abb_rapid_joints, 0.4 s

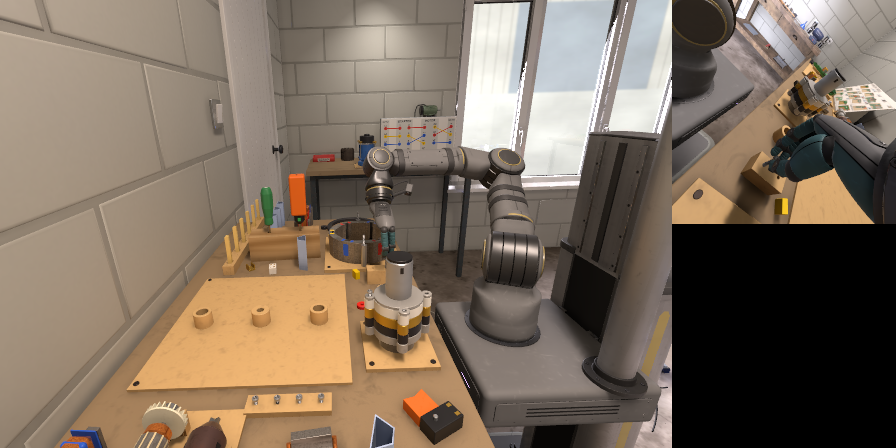R joints -65 -60 -70 117 -18 84 -79, 301 -85 66, 0 0 -100, 6 100 0, 3, tips 13 30 105, 20 46 105, 6 45 105. Torso joints 426. Base. Camera 418 614 383, -1 -94 -33, -100 2 -3
MoveAbsJ [-65.4,-59.7,-69.8,117.4,-17.8,84.3,-79.1], vmax, fine, tool0;
g_MoveTo 2.7;
Set_thumb [12.8,30.5,104.6];
Set_index [20.4,46.3,105.3];
Set_middle [5.8,45.3,105.3];
Set_torso [426.0];
Set_base [0.0,0.0,0.0];

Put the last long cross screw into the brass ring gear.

MoveAbsJ [-65.6,-59.4,-69.2,116.5,-17.2,85.0,-78.8], vmax, fine, tool0;
g_MoveTo 0.0;
Set_thumb [12.9,32.9,104.3];
Set_index [20.0,45.1,105.2];
Set_middle [5.7,44.8,105.1];
